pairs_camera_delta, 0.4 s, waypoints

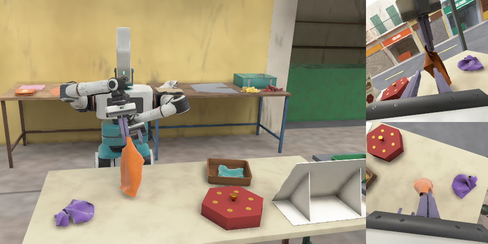R -258 86 1497, 15 99 7, -90 17 -40, 2. L -232 106 1618, 20 42 -89, -95 31 -7, 42. Base. Camera 1606, 4 -95 -30

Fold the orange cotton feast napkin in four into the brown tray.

R: position x=+4 y=-17 z=-12 rotation rx=-0.9 ry=+15.3 rz=-0.3 grip=-2 | L: position x=+9 y=-12 z=-15 rotation rx=-3.8 ry=-5.3 rz=+10.1 | base forward=+0 left=+0 turn_left=+0.0
